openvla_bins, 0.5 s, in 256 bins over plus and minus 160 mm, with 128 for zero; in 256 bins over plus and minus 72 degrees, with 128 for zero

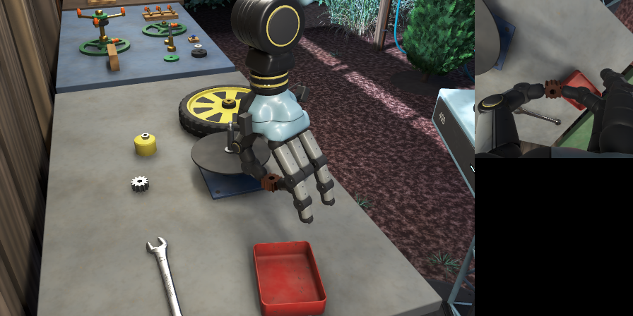R 62 44 748, 7 86 50, 71 31 -63, 28, tips 0 -28 158, 30 94 176, 0 23 160, -30 95 176. Camera 563, 0 -84 -54

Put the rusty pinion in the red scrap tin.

141 202 71 123 144 132 22 128 128 128 128 128 128 128 128 128 128 128 128
